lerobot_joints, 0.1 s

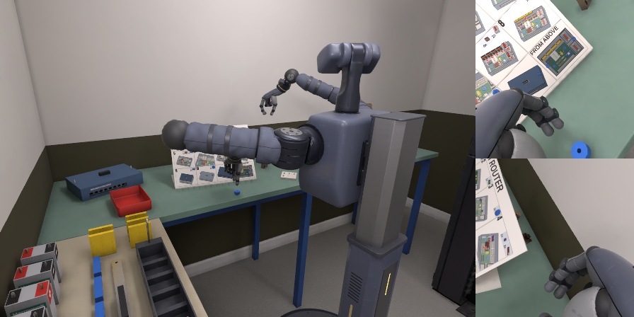R joints 104 39 -79 76 89 -73 9, 657 -188 331, 5 1 -100, 87 48 5, 24, tips 15 27 124, 24 66 125, 7 66 125, -10 40 66, -21 39 59. L joints 99 52 -114 126 51 -51 63, 474 135 74, 0 0 -100, -89 46 0, 37, tips 15 -21 124, 24 -73 125, 6 -73 125, -10 -40 66, -22 -39 59. Torso joints 693. Base. Camera -482 772 547, 79 -53 -31, -56 -83 1
{"right_j1.pos": 104.4, "right_j2.pos": 39.5, "right_j3.pos": -79.3, "right_j4.pos": 76.1, "right_j5.pos": 89.4, "right_j6.pos": -72.7, "right_j7.pos": 9.5, "right_grip.pos": 25, "right_thumb_x.pos": 14.9, "right_thumb_y.pos": 27.4, "right_thumb_z.pos": 124.3, "right_index_x.pos": 23.5, "right_index_y.pos": 66.1, "right_index_z.pos": 125.3, "right_middle_x.pos": 6.7, "right_middle_y.pos": 66.1, "right_middle_z.pos": 125.4, "right_ring_x.pos": -9.8, "right_ring_y.pos": 40.3, "right_ring_z.pos": 65.8, "right_little_x.pos": -21.4, "right_little_y.pos": 39.0, "right_little_z.pos": 59.3, "left_j1.pos": 99.3, "left_j2.pos": 52.1, "left_j3.pos": -114.2, "left_j4.pos": 126.2, "left_j5.pos": 50.5, "left_j6.pos": -51.2, "left_j7.pos": 63.2, "left_grip.pos": 38, "left_thumb_x.pos": 14.9, "left_thumb_y.pos": -20.9, "left_thumb_z.pos": 124.2, "left_index_x.pos": 24.0, "left_index_y.pos": -72.8, "left_index_z.pos": 125.0, "left_middle_x.pos": 6.2, "left_middle_y.pos": -72.6, "left_middle_z.pos": 125.2, "left_ring_x.pos": -9.7, "left_ring_y.pos": -40.3, "left_ring_z.pos": 65.7, "left_little_x.pos": -21.7, "left_little_y.pos": -39.4, "left_little_z.pos": 59.3, "t1.pos": 693.4, "forward.pos": 0.0, "left.pos": 0.0, "turn_left.pos": 0.0}

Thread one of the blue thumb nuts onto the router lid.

{"right_j1.pos": 104.4, "right_j2.pos": 39.5, "right_j3.pos": -79.3, "right_j4.pos": 76.2, "right_j5.pos": 89.3, "right_j6.pos": -72.6, "right_j7.pos": 9.5, "right_grip.pos": 25, "right_thumb_x.pos": 15.0, "right_thumb_y.pos": 27.2, "right_thumb_z.pos": 124.3, "right_index_x.pos": 23.5, "right_index_y.pos": 65.5, "right_index_z.pos": 125.3, "right_middle_x.pos": 6.7, "right_middle_y.pos": 66.2, "right_middle_z.pos": 125.4, "right_ring_x.pos": -9.8, "right_ring_y.pos": 40.4, "right_ring_z.pos": 65.7, "right_little_x.pos": -21.2, "right_little_y.pos": 39.1, "right_little_z.pos": 59.4, "left_j1.pos": 97.3, "left_j2.pos": 51.9, "left_j3.pos": -114.3, "left_j4.pos": 125.7, "left_j5.pos": 47.8, "left_j6.pos": -50.7, "left_j7.pos": 64.2, "left_grip.pos": 38, "left_thumb_x.pos": 15.0, "left_thumb_y.pos": -20.4, "left_thumb_z.pos": 124.2, "left_index_x.pos": 23.9, "left_index_y.pos": -72.8, "left_index_z.pos": 125.0, "left_middle_x.pos": 6.1, "left_middle_y.pos": -72.6, "left_middle_z.pos": 125.2, "left_ring_x.pos": -9.8, "left_ring_y.pos": -41.1, "left_ring_z.pos": 64.9, "left_little_x.pos": -21.5, "left_little_y.pos": -39.6, "left_little_z.pos": 59.3, "t1.pos": 693.4, "forward.pos": 0.0, "left.pos": 0.0, "turn_left.pos": 0.0}
